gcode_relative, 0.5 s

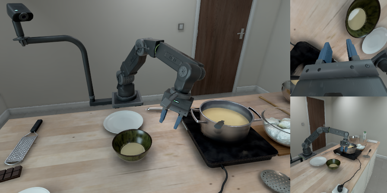R 538 120 175, 4 -31 -95, -54 -81 24, 42. Camera 1042 -47 546, -88 14 -46, 17 99 -2

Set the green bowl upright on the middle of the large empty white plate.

G91 G1 X-0.4 Y-50.5 Z-58.2 A3.0 B9.8 C0.8 S42.4
